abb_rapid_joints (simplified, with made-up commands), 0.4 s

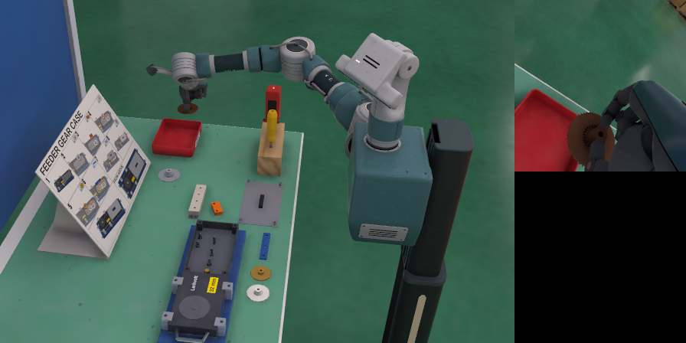R joints 100 57 -110 67 -117 89 -77, 590 -529 126, 1 0 -100, -3 -100 0, 5, tips 18 32 106, 19 60 108, 6 45 63, -10 43 56, -22 42 51. Torso joints 689. Base. Camera 220 1228 1236, 7 -79 -60, -99 -11 3
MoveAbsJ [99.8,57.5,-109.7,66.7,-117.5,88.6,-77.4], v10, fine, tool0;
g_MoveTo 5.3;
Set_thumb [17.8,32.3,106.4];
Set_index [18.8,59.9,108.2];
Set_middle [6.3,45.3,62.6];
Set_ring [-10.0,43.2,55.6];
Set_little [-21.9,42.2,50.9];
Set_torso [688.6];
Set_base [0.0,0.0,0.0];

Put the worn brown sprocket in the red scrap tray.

MoveAbsJ [91.9,50.8,-109.3,55.7,-116.2,80.6,-77.9], v200, fine, tool0;
g_MoveTo 0.0;
Set_thumb [17.7,38.2,102.8];
Set_index [20.1,51.1,103.6];
Set_middle [6.3,44.5,63.0];
Set_ring [-10.2,43.5,55.4];
Set_little [-21.6,42.2,50.9];
Set_base [0.1,0.0,0.0];
